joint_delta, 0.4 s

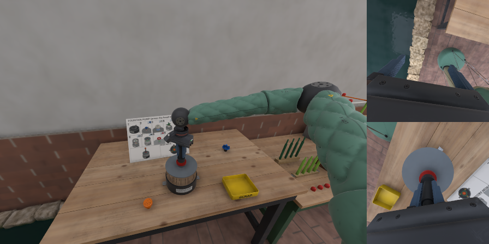R joints 107 42 -110 118 -82 77 -64, 663 -119 199, 0 0 -100, 68 73 0, 21. L joints 114 106 -88 134 103 -113 30, 387 578 342, 0 0 -100, 0 -100 0, 110. Torso joints 630. Base. Camera 149 -16 641, 88 -19 -44, -21 -98 0

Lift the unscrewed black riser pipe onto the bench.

R487503519498496518001479 B500500500
